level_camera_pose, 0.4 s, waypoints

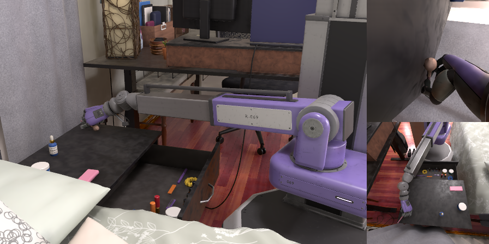R -422 596 1525, -50 57 65, -77 5 -63, 0, tips 18 37 104, 20 56 104, 7 33 80, -8 30 72, -16 31 63. Camera 754, 0 36 93, 100 0 0
R394649631450557565423505437000t500500500i500500500m500500500r500500500l500500500

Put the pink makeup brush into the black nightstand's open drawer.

R395646631t500503498i501495497m500498493r500498493l500499495
